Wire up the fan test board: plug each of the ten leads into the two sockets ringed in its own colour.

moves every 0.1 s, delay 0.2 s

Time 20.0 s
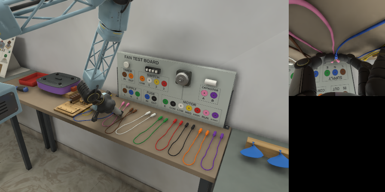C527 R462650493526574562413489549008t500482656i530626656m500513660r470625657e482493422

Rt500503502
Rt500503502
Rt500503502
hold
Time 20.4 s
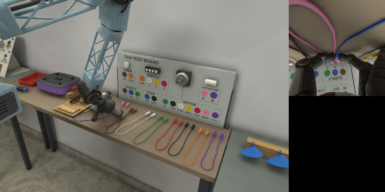C527 R462650493526575562413489549007t500484656i530626656m500515660r470625657e482493422

Rt500501500i500497502m500494497r500498502
R497503501i500496503r500497503
R497498501i500496504m500493497
R497491499t500502499i500494505m500493497r500497502e501493494
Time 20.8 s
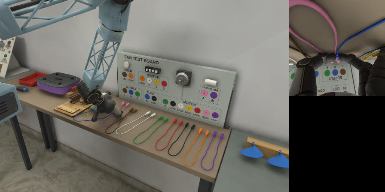C527 R462650493526575562413489549006t500485657i530626656m500515660r470624657e482493422

R496484496t500504498i500493506m500493496r500498502e500487492
R496480493t500505498i500494505m500492496r500498502e498482492
R496481493i500493505m500491496r500494504e497481493
R496486494t500506497i500493505m500491495r500495504
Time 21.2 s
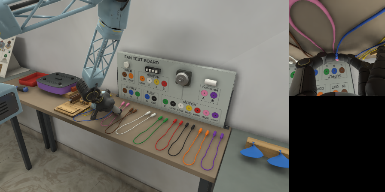C527 R460646492525575562413488549005t500484657i530618662m500513660r470621661e482488419

Ri500493505m500489495r500496503
Rt500507496i500493505m500489494
Rt500508496i500494504m500488493r500500499
Ri500495503m500487493r500500499
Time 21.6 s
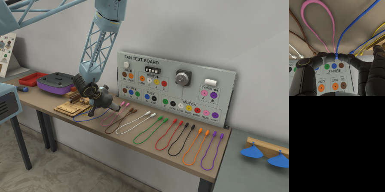C527 R459641490525574562413488549005t500484658i530611667m500513660r470612667e481484418

R503498504500499500500t500509495m500486492r500501500
R510496512499499501500i500496502r500502499
R518494522498499502500t500510495i500495502m500485491
R524491530497498502500t500510494i500495502m500484490r500499501e492486501
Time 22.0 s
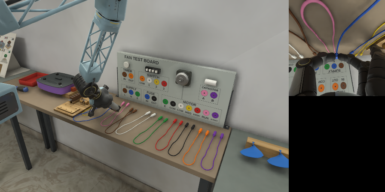C527 R460641491524575562413488548005t500484658i530605672m500513660r470609670e480483418

R525490533497498502500i500495503m500483490e492488502
R523492531498498502500t500511493m500482489r500499501
R519495528t500511494
R517497526499499501500t500510494i500498501m500483490
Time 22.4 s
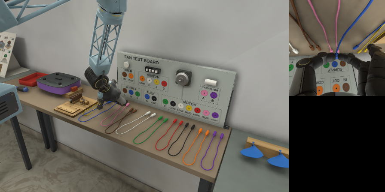C527 R468638501521577560412488547005t500484658i530599674m500513660r470609670e478479419

R515498524499500500500i500499500m500484490
R513499522r500499500e496503509
R509500515i500499500e499505505
R504500507i500498500r500498501e500503502
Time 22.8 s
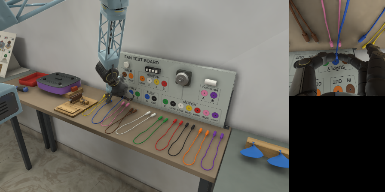C527 R475637512519578559412487546005t500485658i530596676m500513661r470609670e475478422

Rr500494503e500501501
hold
Rr500494503
Rr500494503
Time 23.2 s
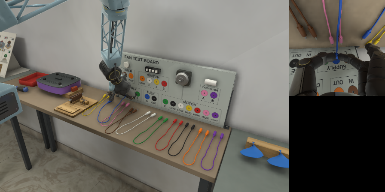C527 R477637516520578559412488546005t500485658i530594676m500513661r470605671e474479424

R500500500
hold
R502499503500501501500r500497501
R504499505499502501500
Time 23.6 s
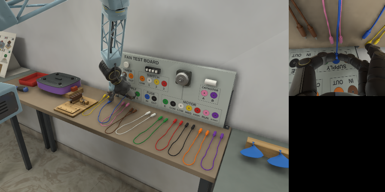C527 R477637516520578559412488546005t500485658i530594676m500513661r470598675e475480424

R504499506
R503500506
R504500506
R504500506500499500500
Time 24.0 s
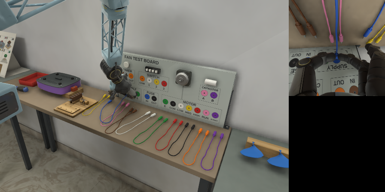C527 R478637518520579558413487547005t500485658i530594676m500513661r470595676e473479425

R502500504501493500500
R502500501501489499500
R503500501501491499500t500512493m500481488
R501500504t500513492m500478486
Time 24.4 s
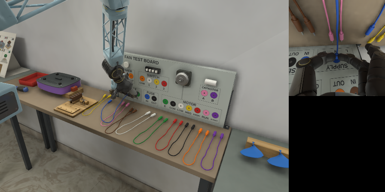C527 R479637520518579559411487545005t500485658i530594676m500513661r470595676e474480425

R501500506501500500500t500515490m500475483
R502500506t500517489m500473481
R502500504501496500500t500519487m500470478
R502500502501493500500t500520486m500469476
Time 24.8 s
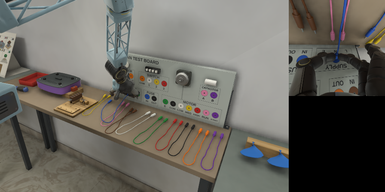C527 R480637521514578561408487538005t500485658i530594676m500513661r470595676e477482422

R502499501501494500500
hold
hold
R499500502500500500500
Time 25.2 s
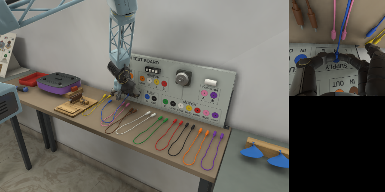C527 R481637521510578562406487532005t500485658i530594676m500513661r470595676e480484419

R499499503499502501500
R498499503497504501500
R498498503497505501500
R497498504497505502500
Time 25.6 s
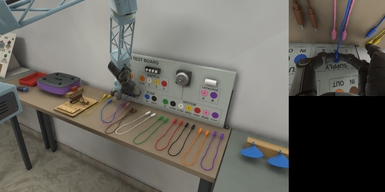C527 R481637521510578562406487533005t500485658i530594676m500513661r470595676e480484419

R498498503497505502500
R498498503496505502500
hold
R499499503
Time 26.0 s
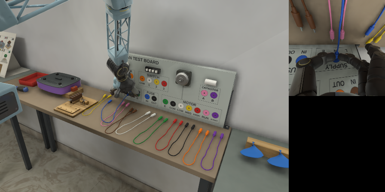C527 R480637521513581557409486540005t500485658i530594676m500513661r470595676e474480425

hold
hold
R500500502
R501501501
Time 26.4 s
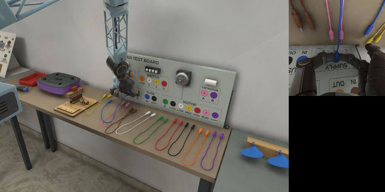C527 R480636521513582555410486542005t500485658i530594676m500513661r470595676e471478427

hold
hold
hold
R500500503
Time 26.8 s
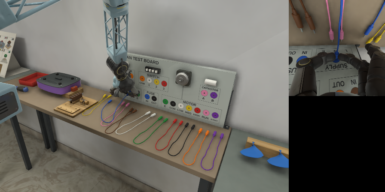C527 R480636521513582555410486542005t500485658i530594676m500513661r470595676e471478427

R501500504
R502500505
R502500506
R503500506500500500500
R503500507
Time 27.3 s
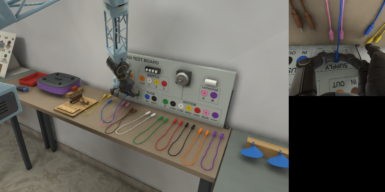C527 R480636522513582555410486542005t500485658i530594676m500513661r470596676e471478427

R503500507
R502500506500501500500
hold
hold
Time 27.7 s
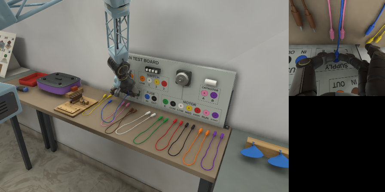C527 R481637522512582556409486540005t500484658i530594676m500512661r470597675e473479426

R501500504t500515490m500476483
R500500503t500505497m500491495r500499500
R500500502t500499500m500500501r500501500
R500501500m500501500r500501500
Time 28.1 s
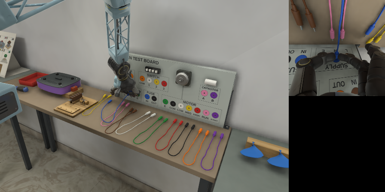C527 R481637522511582556409486539005t500484659i530594676m500512661r470597675e473479426

R499501499500502500500t500499500r500500501
R498502498502501499500t500498500m500502500r500499500
R496502497505500497500t500496500i500504498m500504500r500503498e513509489
R495504494507499496500t500495500i500512494m500506500r500512493
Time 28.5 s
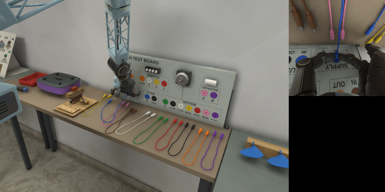C527 R481637522512582556409486540006t500484658i530594676m500513661r470597676e473479425

R495505494507499496500i500516491m500504499r500517490
R495505496506499497500i500520488r500516490
R496504499504499499500t500500499i500514491r500513491
R499504499i500510493r500511492
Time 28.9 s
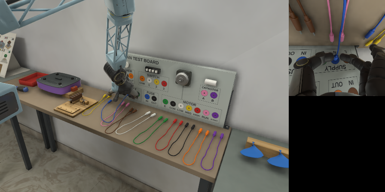C527 R479638520515576563408487537016t500479658i530607669m500518660r470610668e479484421

R500502500i500508494r500508494
Ri500506495
hold
Rt500501500m500498500r500501499
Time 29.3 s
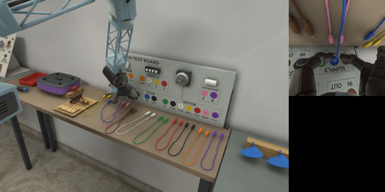C527 R478639520515574565408487536016t500479657i530623659m500519660r470624658e482487419

Rt500505500i500501499m500495500
Rm500495500
Rm500495500
Rt500504500m500495500
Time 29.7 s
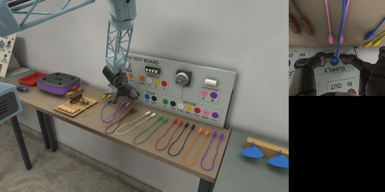C527 R478640520515574565408487536011t500482657i530624657m500516660r470624658e482488419

Rt500499500m500495500
Rt500498500m500495500
Rt500502499i500500501m500496498r500501499
Rt500506497i500495505m500493495r500497502
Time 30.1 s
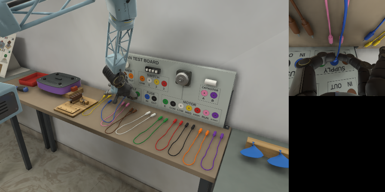C527 R478640520515574565408487536004t500483658i530624657m500510660r470623658e482488419

Rt500507497i500493506r500492506
Ri500491508r500491507
Ri500492506r500494504
R500500501i500492506r500498502
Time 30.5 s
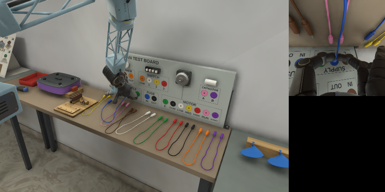C527 R478640520515574565408487536001t500484658i530619662m500509659r470614666e482488419

Ri500492505m500493497
R501500503i500492505r500501499
R502500505t500506497i500493504m500492496
R503499506t500507496i500493504m500490494r500498501
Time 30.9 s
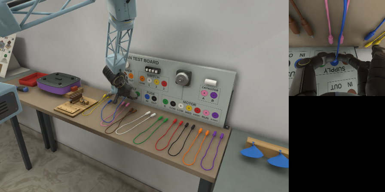C527 R478640520515574565408487536001t500485658i530609669m500509659r470609670e482488419

R503499508t500508496i500494503m500488494r500496502
R504499510t500509496i500494503m500487493r500495503
R505499510t500510495i500495502m500486492r500495503
R506499510i500496502m500485492r500496502
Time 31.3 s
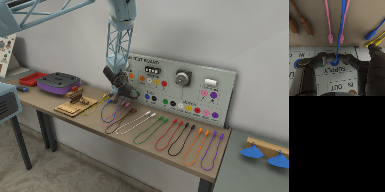C527 R479640521515575565408486536000t500485657i530601674m500508658r470605672e482488419

R506499511i500496502
R505500512r500498501
Rr500497501
hold
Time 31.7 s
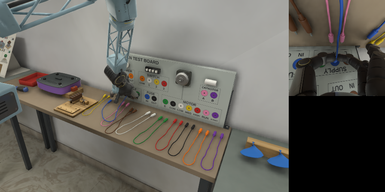C527 R480640522515574565408486537000t500486655i530596676m500508658r470600674e481489420

hold
R502499507t500508498i500503498m500488494r500502499
R502499505t500501500i500514492m500498498r500513493
R501498504t500493502i500517491m500509502r500520488
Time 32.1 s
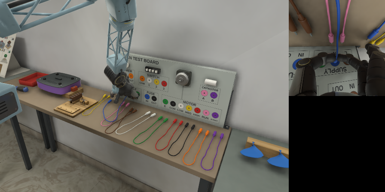C527 R480640522515574565408487537000t500486655i530595677m500508658r470597675e481489420

R500498502t500490503i500521486m500513502r500518488
R500499500t500490503i500517488m500513502r500513490e501500498
R498499497t500492502i500512490m500507501r500509492e502500497
R498498496t500497500m500502500r500506495
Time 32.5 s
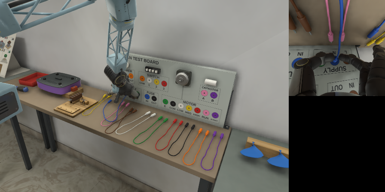C527 R480640523515574565408487536015t500479657i530615664m500518659r470617663e481488420

R498496495t500500499
R496493492t500501500i500503497
R495489487i500503497
R491488482i500503497
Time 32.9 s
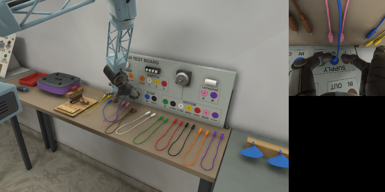C527 R479639521515574565408487536023t500475657i530619662m500522660r470625657e482488419

R489489478
R482490469i500503497e501485485
R478490460500501500500i500503497e503485481
R478493452500502500500e505487479
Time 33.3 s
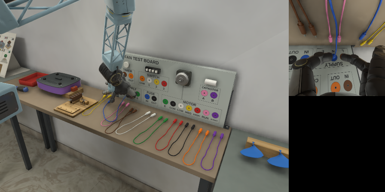C527 R475634513515574565408487536023t500476658i530618663m500522660r470625657e481482415

R486496451500504499500i500505496e506491479
R507499456500506499500e509494476
R528501465499507500500i500506495e511497473
R543503483499508500500i500505496
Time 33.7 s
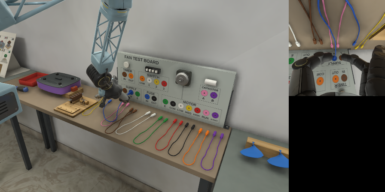C527 R468631494518574565409488540023t500476658i530617663m500522660r470625657e483476407

R546505501500507500500i500504496
R535506516500504500500i500503497
R523505519500502500500
R510503514e499505508
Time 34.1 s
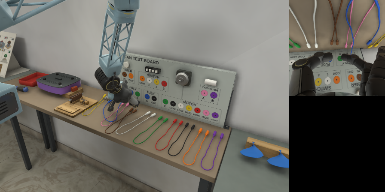C527 R484633489525574562414488549023t500476658i530623659m500522660r470625657e487476400

R503501506e500502503
Re500500501
hold
R499502500
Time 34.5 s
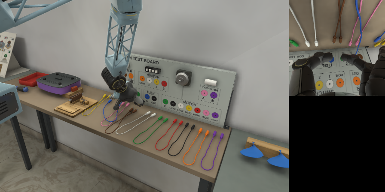C527 R489634494525574562414488550023t500476658i530624657m500522660r470625657e487479402

R499512500499498500500
R500522501499496500500e510522500
R500528501500495500500
R501528500500495500500
